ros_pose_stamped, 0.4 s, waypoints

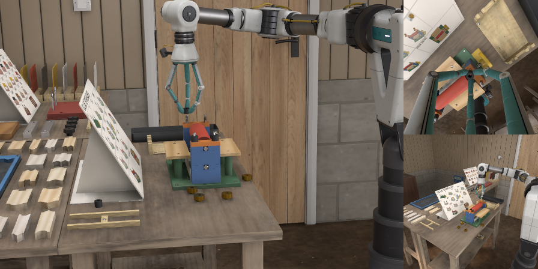R 534 -376 173, 0 0 -100, -96 -29 0, 14, tips 0 -14 199, 11 6 198, -12 7 198. Base. Camera 754 1628 588, -13 -96 -24, -99 14 -2
pose: {position: {x: 0.5341, y: -0.3765, z: 0.1727}, orientation: {x: 0.804, y: -0.595, z: 0.000, w: 0.002}}
gripper: {position: 0.0142}
thumb: {thumb_x: 0.0000, thumb_y: -0.0144, thumb_z: 0.1987}
index: {index_x: 0.0109, index_y: 0.0058, index_z: 0.1983}
middle: {middle_x: -0.0120, middle_y: 0.0067, middle_z: 0.1984}
base: {forward: 0.0000, left: 0.0000, turn_left: 0.000}

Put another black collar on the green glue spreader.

pose: {position: {x: 0.5324, y: -0.3761, z: 0.1681}, orientation: {x: 0.804, y: -0.595, z: 0.000, w: 0.002}}
gripper: {position: 0.0003}
thumb: {thumb_x: 0.0000, thumb_y: -0.0058, thumb_z: 0.1960}
index: {index_x: 0.0011, index_y: -0.0011, index_z: 0.1943}
middle: {middle_x: -0.0017, middle_y: -0.0007, middle_z: 0.1944}
base: {forward: 0.0004, left: 0.0001, turn_left: 0.000}
